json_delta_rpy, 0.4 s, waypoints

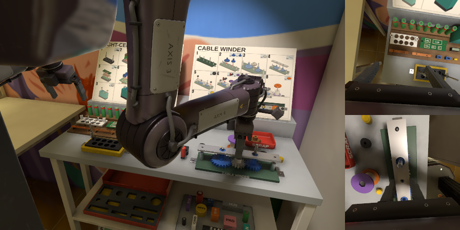R 349 -397 68, 0 0 -100, -100 5 0, 33. L 409 218 184, 34 0 -94, 0 -100 0, 110. Base. Camera -238 -291 457, 89 16 -43, 19 -98 1

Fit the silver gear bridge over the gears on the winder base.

{"right": {"position": {"x": -0.4, "y": -0.1, "z": -3.5}, "grip": 0.00}, "left": {"position": {"x": -0.1, "y": 0.1, "z": 0.0}}}
